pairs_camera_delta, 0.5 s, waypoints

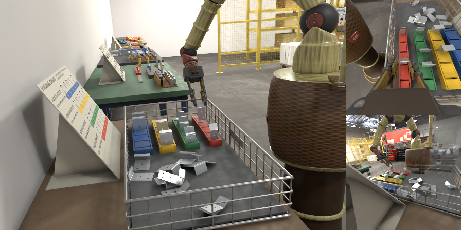R 122 -64 1336, 16 89 -43, -98 12 -13, 31. Base. Camera 500, -6 -95 -31

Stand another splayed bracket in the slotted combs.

position x=+1 y=+13 z=+5 grip=-30 | base forward=+0 left=+0 turn_left=+0.0
